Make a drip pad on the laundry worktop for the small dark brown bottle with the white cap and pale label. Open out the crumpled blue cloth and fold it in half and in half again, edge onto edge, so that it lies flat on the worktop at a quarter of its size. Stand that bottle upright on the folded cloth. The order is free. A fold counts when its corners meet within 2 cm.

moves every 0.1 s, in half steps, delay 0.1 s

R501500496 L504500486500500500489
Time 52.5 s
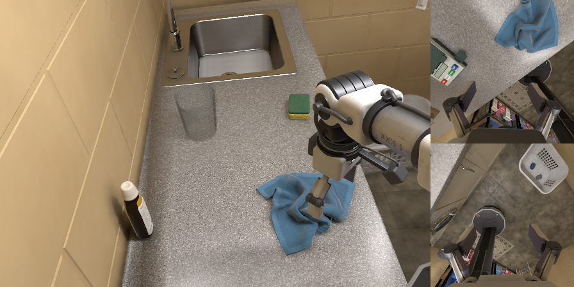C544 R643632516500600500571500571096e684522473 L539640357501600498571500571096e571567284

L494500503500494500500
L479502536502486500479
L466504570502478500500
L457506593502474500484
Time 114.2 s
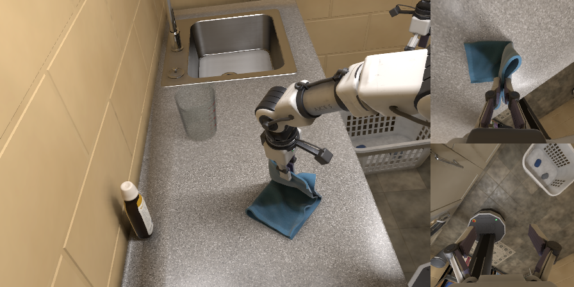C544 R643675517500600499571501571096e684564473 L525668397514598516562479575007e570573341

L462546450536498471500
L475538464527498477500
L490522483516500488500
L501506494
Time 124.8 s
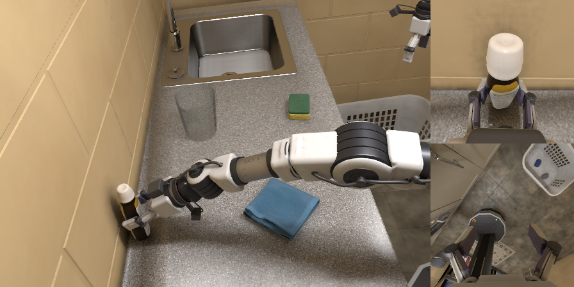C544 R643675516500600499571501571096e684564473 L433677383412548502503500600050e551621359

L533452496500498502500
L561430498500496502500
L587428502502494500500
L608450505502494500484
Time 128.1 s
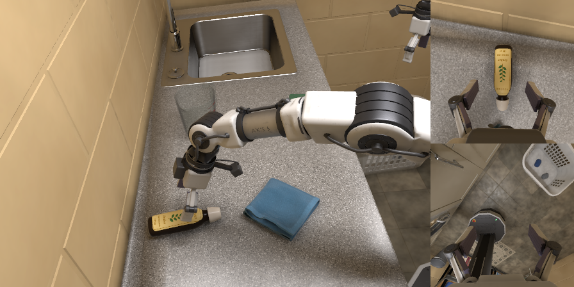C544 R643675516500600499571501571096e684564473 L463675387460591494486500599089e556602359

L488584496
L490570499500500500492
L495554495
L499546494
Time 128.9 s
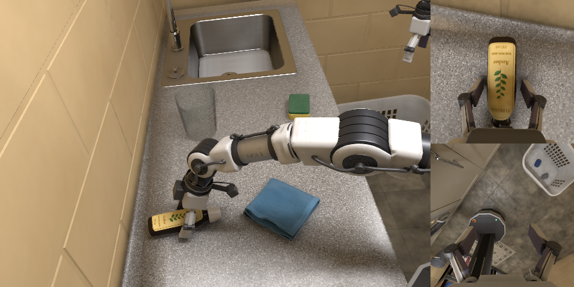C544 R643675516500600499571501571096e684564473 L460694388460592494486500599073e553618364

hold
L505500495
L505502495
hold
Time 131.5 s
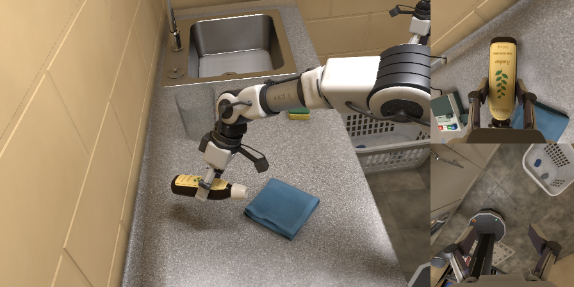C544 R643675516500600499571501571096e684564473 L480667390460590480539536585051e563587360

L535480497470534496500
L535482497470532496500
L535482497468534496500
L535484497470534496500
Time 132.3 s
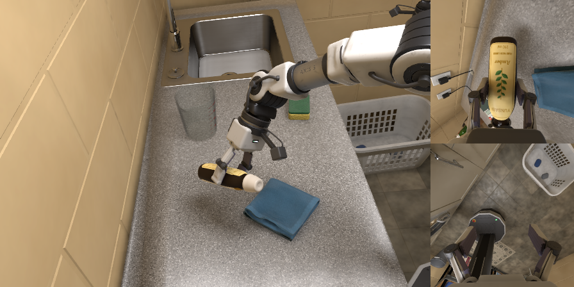C544 R643675516500600499571501571096e684564473 L492660390453581465571558539051e571576363

L534492499464534495500
L533492496464534495500
L533494496463532493500
L533496496463534493500
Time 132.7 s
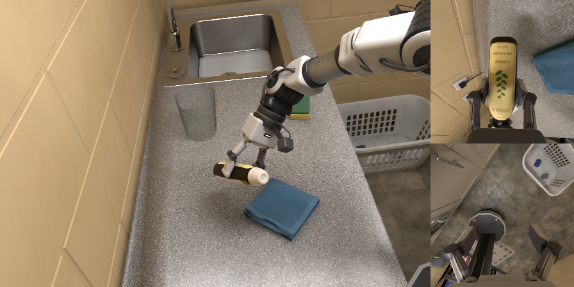C544 R643675516500600499571501571096e684564473 L498658391447574458579561507051e576573367

L533496498463534493500
L534498499463534493500
L534498499461532493500
L535502497461532493500
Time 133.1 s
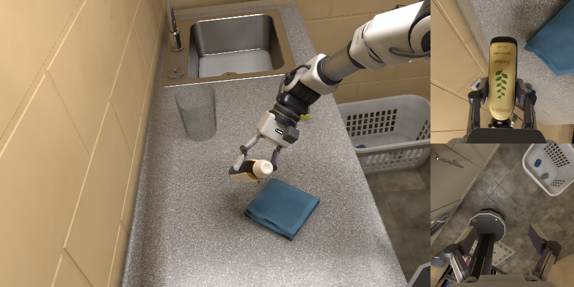C544 R643675516500600499571501571096e684564473 L505658392440565454579555474051e580570371

L533502496459532492500
L533504496459532492500
L533506498457532490500
L533508498457532490500
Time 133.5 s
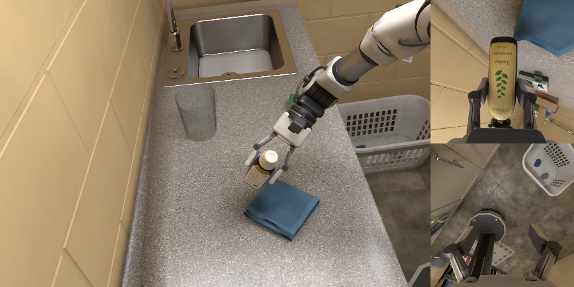C544 R643675516500600499571501571096e684564473 L511658392433555451573540444051e584569376

L533508498457532490500
L533510498459532490500
L533510498459530490500
L529510498463526493500
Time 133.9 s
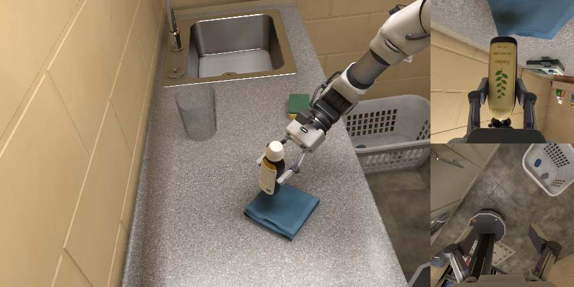C544 R643675516500600499571501571096e684564473 L517660393425546452560516422051e588569382

L521512497471520494500
L512524498484512496500
L505540497
L501542496
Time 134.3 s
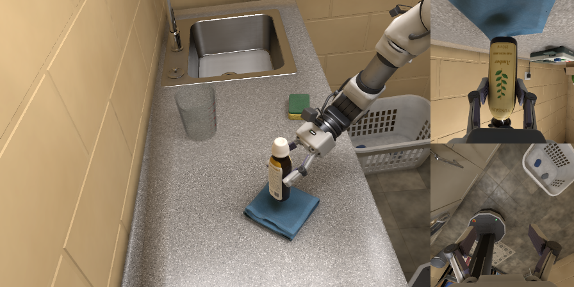C544 R643675516500600499571501571096e684564473 L521663393421541454551500414051e591571387

L499534496
L501518494
L503508494
hold
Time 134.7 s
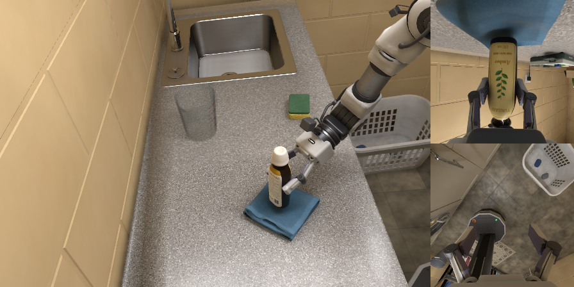C544 R643675516500600499571501571096e684564473 L520669393421541454551500414051e588575390

hold
L499500496
hold
hold
L499498496
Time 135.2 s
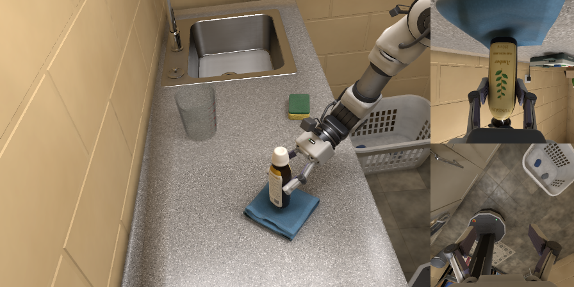C544 R643675516500600499571501571096e684564473 L520669393421541454551500414051e588575390

hold
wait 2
L501502496
L501506496
L501510496
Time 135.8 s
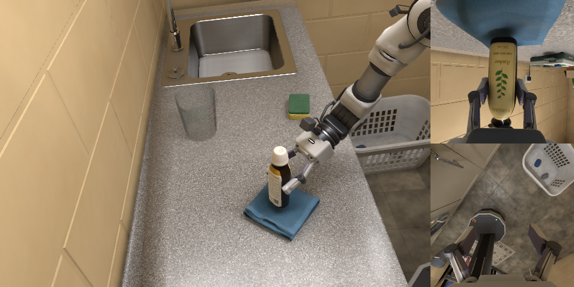C544 R643675516500600499571501571096e684564473 L520669393421541454551500414051e588575390

L501512494
L501512494
L501514494
L501514496
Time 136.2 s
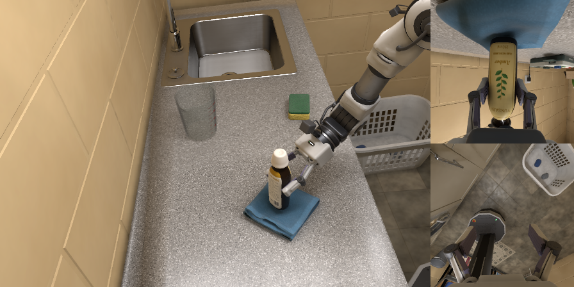C544 R643675516500600499571501571096e684564473 L520671393421541454551500414051e587577391

L501514496
L501512496
L501512496
L501514496
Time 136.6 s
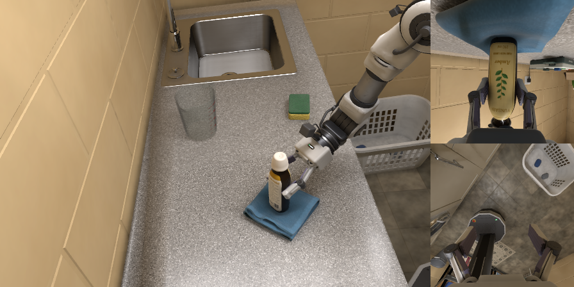C544 R643675516500600499571501571096e684564473 L520673393421541454551500414051e586578392

L501516496
R501500496 L501500496
hold
hold
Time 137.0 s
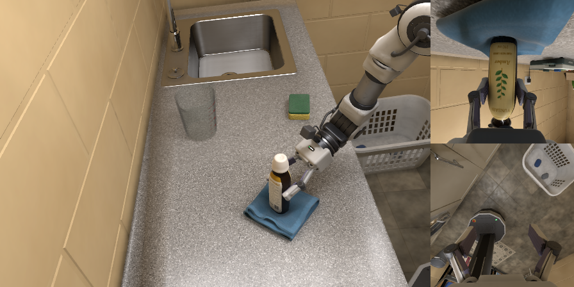C544 R643675516500600499571501571096e684564473 L521674393421540454550500414051e586580393

hold
hold
hold
hold
L501502496
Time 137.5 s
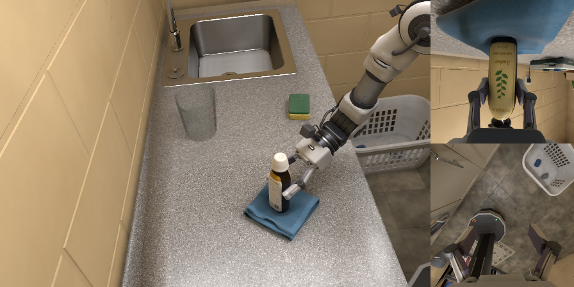C544 R643675516500600499571501571096e684564473 L520674393421541454551500414051e586579392

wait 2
L501500496500500500509
hold
L501502496500500500510
L501502496500500500509
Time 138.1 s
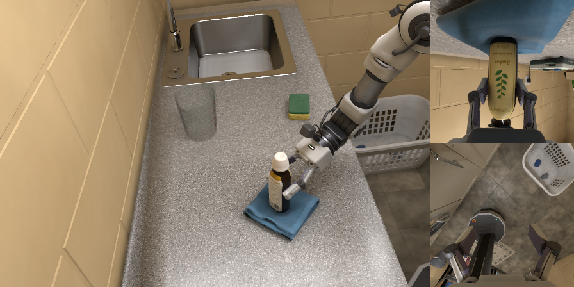C544 R643675516500600499571501571096e684564473 L521674393421541454551500414055e586579392

L501502496500500500524
hold
R501500496 L503500496500500500522
L512494502
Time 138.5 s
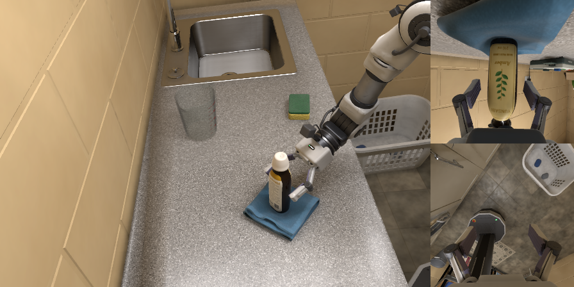C544 R643675516500600499571501571096e684564473 L521674394421541454551500414086e586579393

L527486510
L540478520
L547474527
L549466543
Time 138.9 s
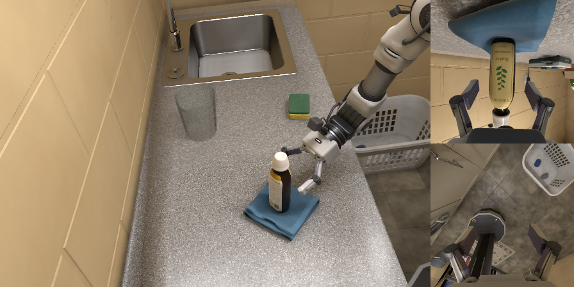C544 R643675516500600499571501571096e684564473 L526671397421541454550500414087e592577396

L544458561500496500500
L523452580502494500500
L500450589502492500500
L485452595502492498500
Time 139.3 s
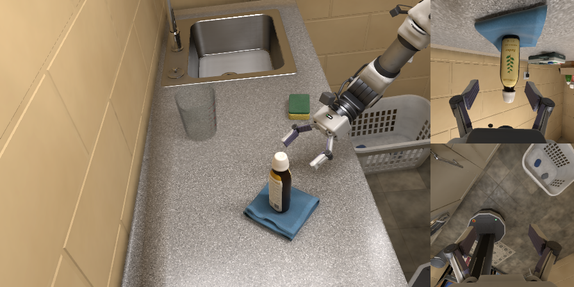C544 R644675517500600499571501571096e684564473 L533662409422540452552500415087e608574405

L482454590500492498500
L485460579500494500500
L488466561500494500500
L493480533
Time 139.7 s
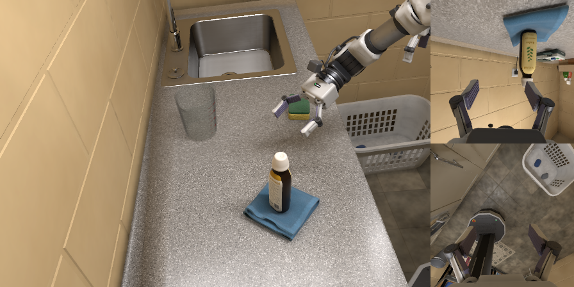C544 R643675517500600499571501571096e684564473 L530654427425541448557500418087e611577409

L496490512
hold
hold
hold
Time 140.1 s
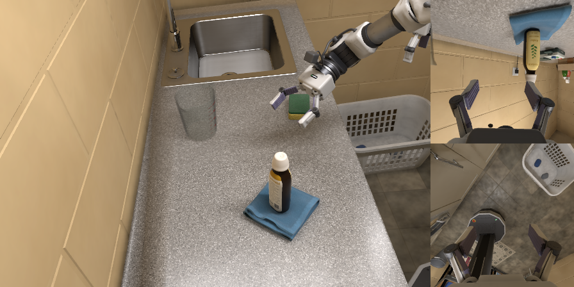C544 R644675516500600499571501571096e684564473 L529652430426541447558500419087e611579410

hold
hold
hold
hold
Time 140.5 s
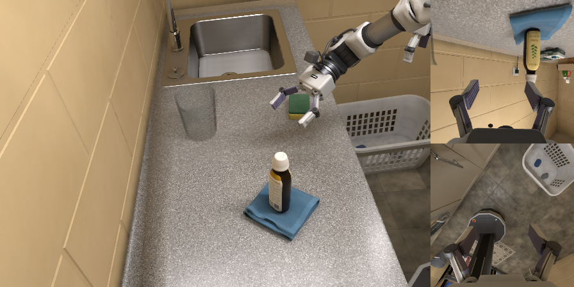C544 R644675517500600499571501571096e684564473 L529652430426541447558500418087e611579410

hold
hold
hold
hold
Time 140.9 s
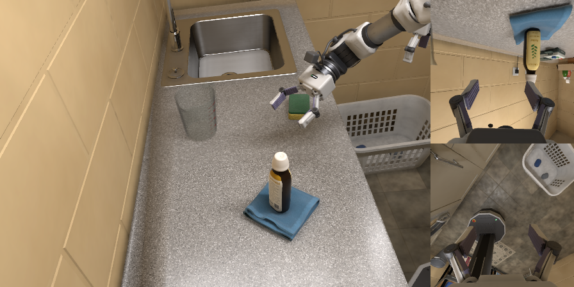C544 R644675517500600499571501571096e684564473 L529652430426541447558500418087e611579410

done
